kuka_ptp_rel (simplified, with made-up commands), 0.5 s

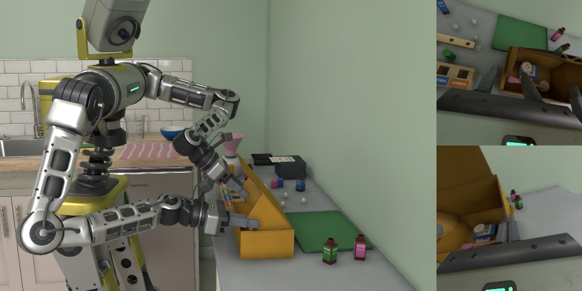R joints -12 34 -29 120 -42 -31 67, 447 -171 922, 96 17 -20, 18 -98 0, 2. L joints 76 8 -107 114 29 -103 120, 410 1 942, 72 13 -68, 19 -98 1, 52. Torso joints 470. Base. Camera 471 -1163 1366, -11 96 -25, 99 11 0

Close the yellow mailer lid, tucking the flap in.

R: PTP_REL {A1 0.09, A2 0.10, A3 -0.06, A4 0.13, A5 0.20, A6 -0.16, A7 -0.11}
R: GRIP(0.3)
L: PTP_REL {A1 8.31, A2 1.56, A3 2.15, A4 10.98, A5 10.74, A6 -0.86, A7 -2.81}
